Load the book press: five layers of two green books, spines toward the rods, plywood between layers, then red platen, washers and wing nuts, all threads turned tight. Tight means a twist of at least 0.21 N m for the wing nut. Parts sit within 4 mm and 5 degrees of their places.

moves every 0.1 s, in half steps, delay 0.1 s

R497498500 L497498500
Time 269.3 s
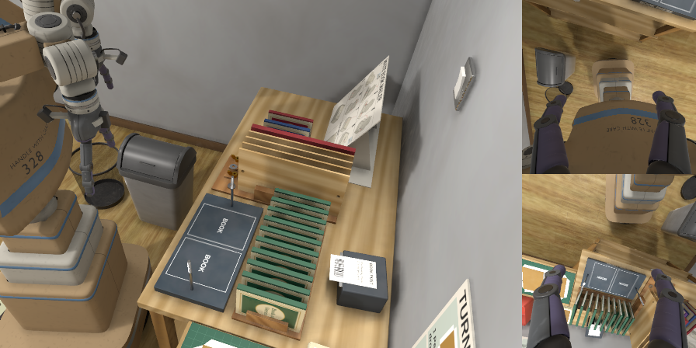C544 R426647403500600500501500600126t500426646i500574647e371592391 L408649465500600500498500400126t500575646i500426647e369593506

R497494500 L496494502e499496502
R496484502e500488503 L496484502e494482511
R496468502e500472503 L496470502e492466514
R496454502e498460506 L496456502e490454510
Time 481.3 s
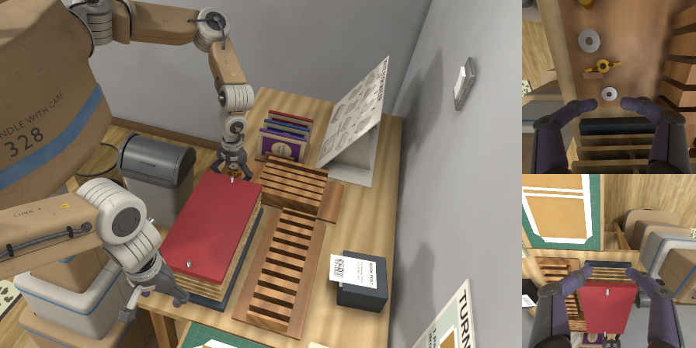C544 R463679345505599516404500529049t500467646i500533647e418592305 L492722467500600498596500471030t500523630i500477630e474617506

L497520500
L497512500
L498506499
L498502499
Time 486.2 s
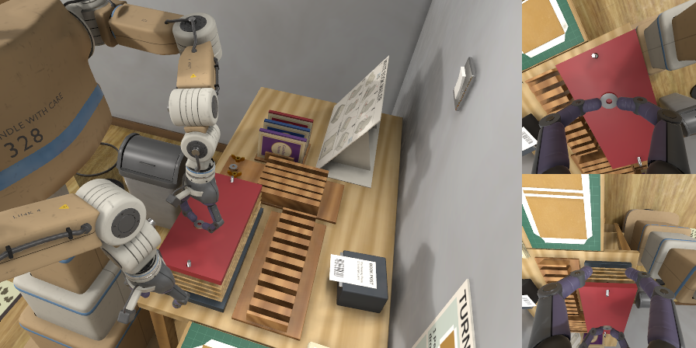C544 R463679345505599516404500529049t500467646i500533647e418592305 L476682389495599490416501554020t500518630i500482631e473598450

L478506431498456503500
L485510455497478500500
L490512474
L496510492
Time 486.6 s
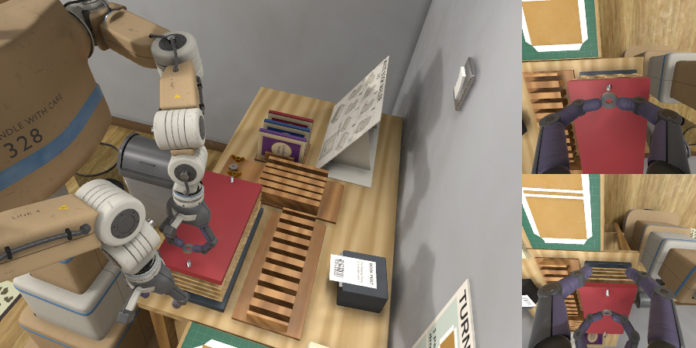C544 R463679345505599516404500529049t500467646i500533647e418592305 L472684376495599488404499529020t500518630i500482631e464602436

L498506499498500499500
L499502502
L498500503
hold
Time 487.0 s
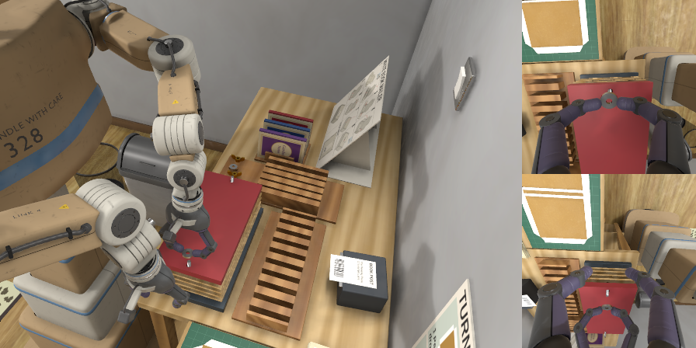C544 R463679345505599516404500529049t500467646i500533647e418592305 L473686375496599487404500529020t500518630i500482631e463603434

hold
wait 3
L497498508
hold
hold
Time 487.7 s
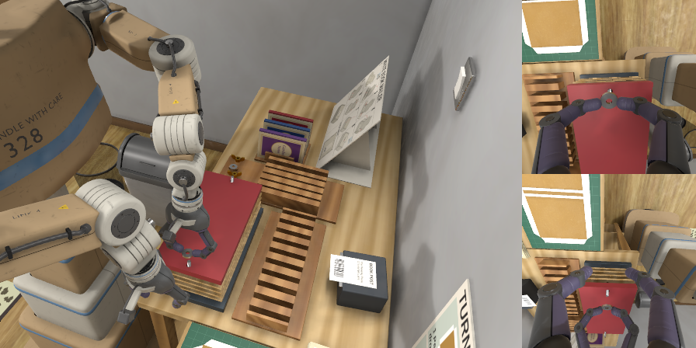C544 R463679345505599516404500529049t500467646i500533647e418592305 L472686375496599487404500529020t500518630i500482631e463603434

hold
L498498506500514497500
L498498506498530496500
L499496504496554492500
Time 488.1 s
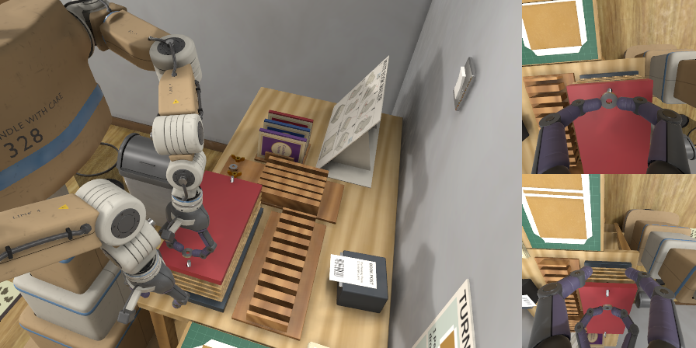C544 R463679345505599516404500529049t500467646i500533647e418592305 L472686375496599487406501535020t500518630i500482631e463603435

L498496503497574488500e498480496
L498498503497588485500
L496498505497594485500
L499498504496596486500
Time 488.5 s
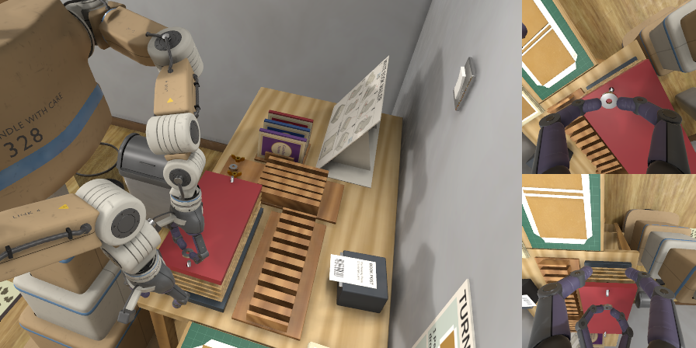C544 R463679345505599516404500529049t500467646i500533647e418592305 L472686375498599487439509579020t500518630i500482631e463600435

L499498504496596486500
L498498503497596485500e494474498
L498496503497594485500
L498496503498594486500
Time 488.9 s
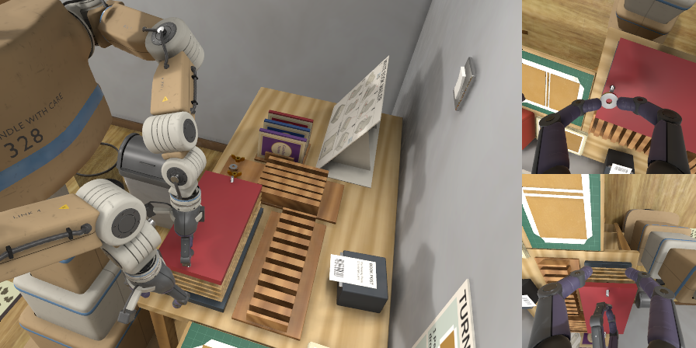C544 R463679345505599516404500529049t500467646i500533647e418593305 L472686375499599486503514599020t500518630i500482631e463595436

L499496504498596483500e497490498
L499498504498596483500e498502496
L498498503498594483500
L498500503500592484500e500502500
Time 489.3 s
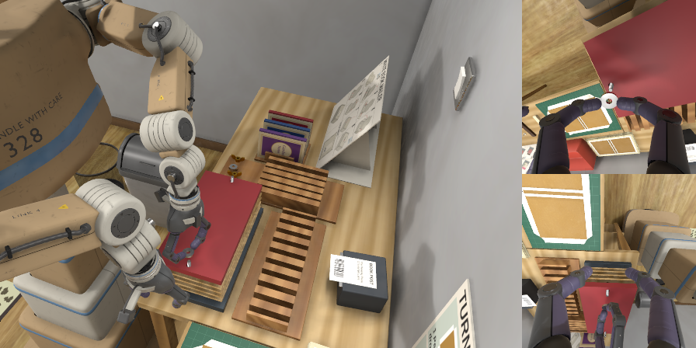C544 R463679345505599516404500529049t500467646i500533647e418592305 L473686375500599485567511574020t500518630i500482631e462592435

L498498503498584486500e503506502
L499498504499566489500
L499496504499544492500
L498498503501522496500
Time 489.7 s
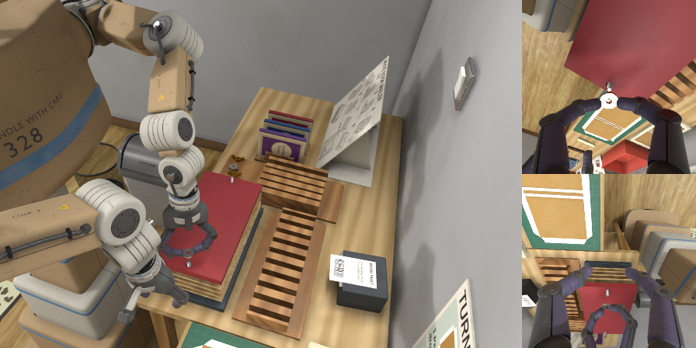C544 R463679345505599516404500529049t500467646i500533647e418592305 L473686375501599484596504529020t500518630i500482631e463592436

hold
hold
hold
hold
L498502503499500502500
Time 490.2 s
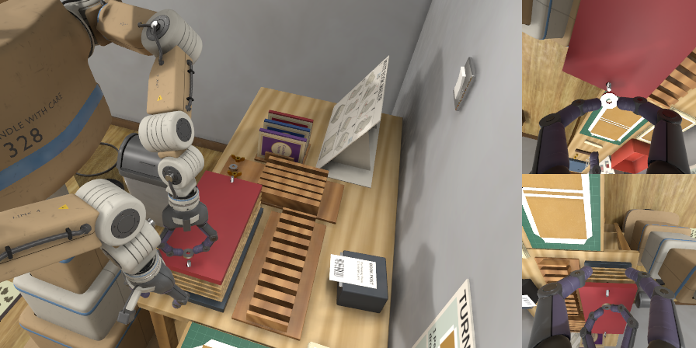C544 R463679345505599516404500529049t500467646i500533647e418592305 L473686375501599485597503523020t500518630i500482631e462591435

L498508503e506520502
L500516503499502504500e504530498
L500520503499502507500e501534496
L499522502501502506500
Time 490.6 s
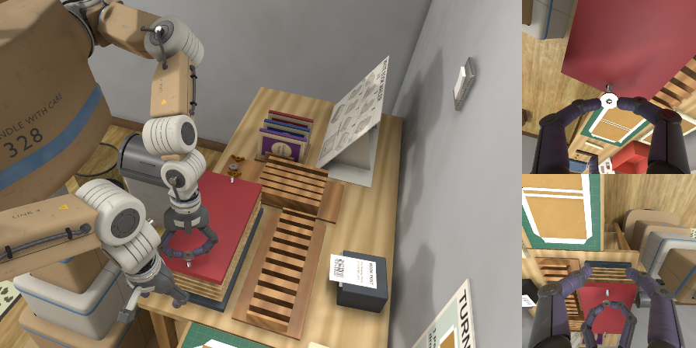C544 R463679345505599516404500529049t500467646i500533647e418592305 L473689375498599484597505522020t500518630i500482631e463594436

L496520502502500504500
L496518502500500503500
L498516503
L499516504
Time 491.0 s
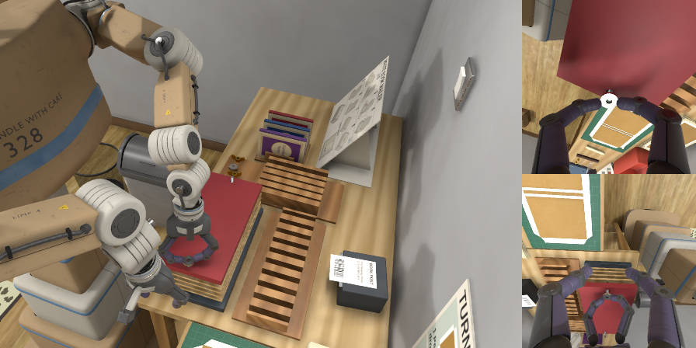C544 R463679345505599516404500529049t500467646i500533647e418592305 L472694375495599485597508522020t500518630i500482631e463599434

L499514504
L498510503
L498506503
hold
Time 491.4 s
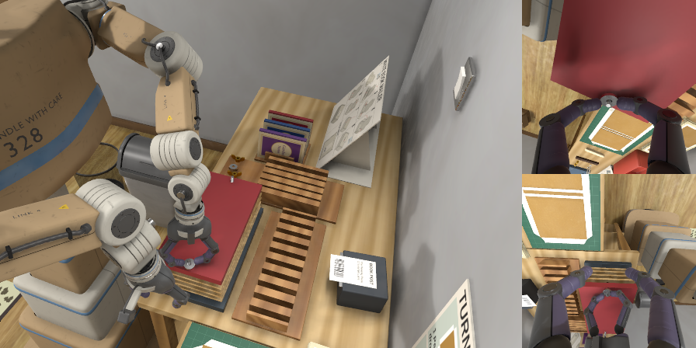C544 R463679345505599516404500529049t500467646i500533647e418592305 L472697375495599485597508522020t500518630i500482631e462601434

hold
hold
Lt500496498i500506497
Lt500500501i500501500
Lt500502500i500498500
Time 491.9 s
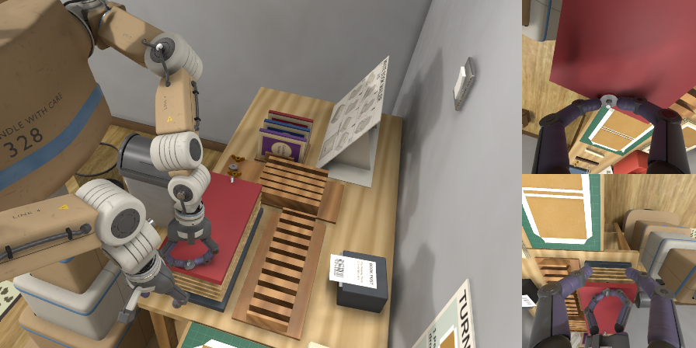C544 R463679345505599516404500529049t500467646i500533647e418592305 L472697375495599485597508522020t500518630i500482631e462602434

Lt500505500i500495500
hold
hold
hold
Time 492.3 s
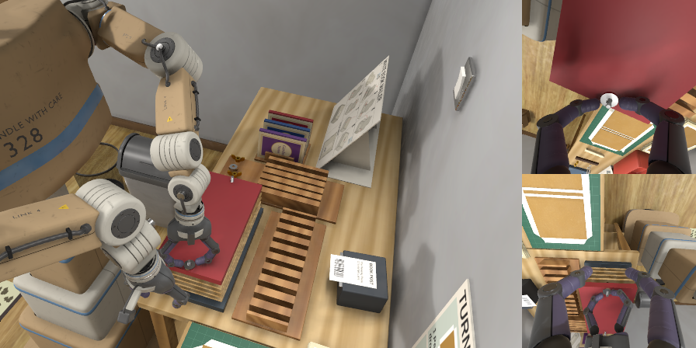C544 R463679345505599516404500529049t500467646i500533647e418592305 L472697375495599485597508522027t500522631i500479631e462602434

hold
L498494503
L498490503
L498480506
L499466507
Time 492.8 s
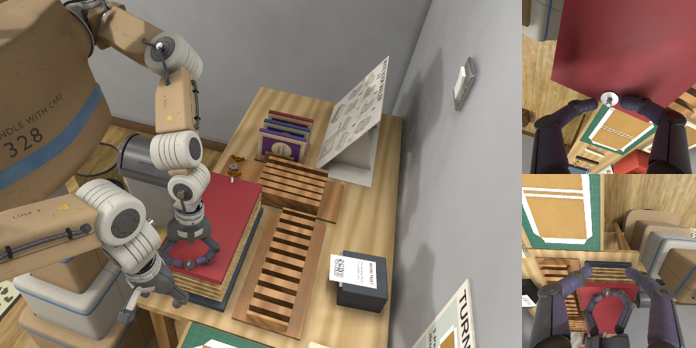C544 R463679345505599516404500529049t500467646i500533647e418592305 L472696375495599485597508522029t500523630i500478631e462601434

L502458520
L505462542503498500500
L511470570
L517480595504496498500
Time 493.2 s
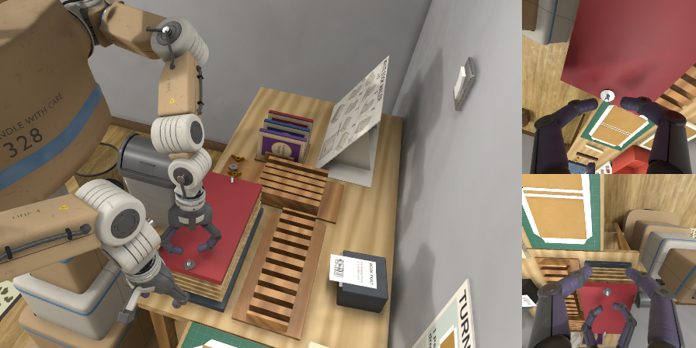C544 R463679345505599516404500529049t500467646i500533647e418592305 L473689380496599486597507523029t500523630i500478631e465596438

L521488609506496499500
L521492613506496499500
L519492612506496502500
L521492613507496501500
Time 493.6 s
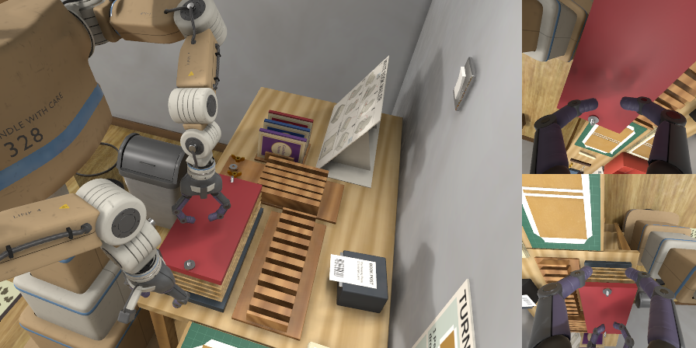C544 R463679345505599516404500529049t500467646i500533647e418592305 L478687401498599488597505525029t500523630i500478631e474591455

L521492616
L519492614506498499500
L519492614506496499500
L521492613506496499500e497484582
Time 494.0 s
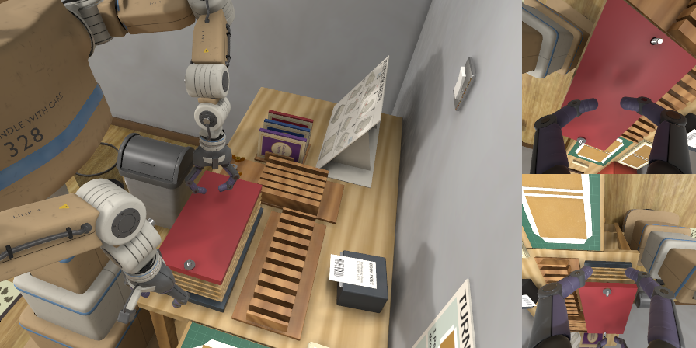C544 R463679345505599516404500529049t500467646i500533647e418592305 L482686425498600491596504528029t500523630i500478631e478588475

L521492613506496499500e491484582
L520492610506496499500e488494580
L520492610507496501500e486510589
L520492610507496498500e482518585
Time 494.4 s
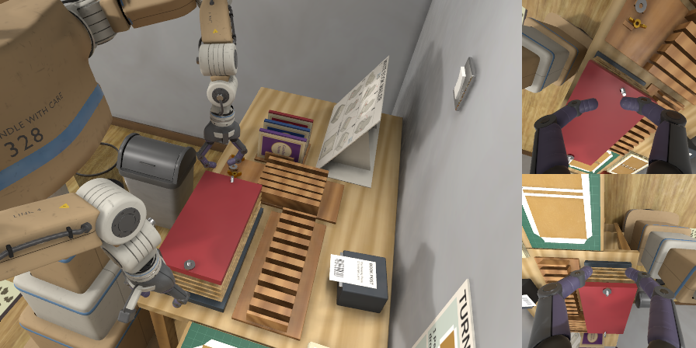C544 R463679345505599516404500529049t500467646i500533647e418593305 L487685448499600494595503531029t500523630i500478631e476585494

L520496607507496498500e478524582
L518498606506496499500e475524574
L516514596506496499500e476518560
L510536581506496499500e483526540
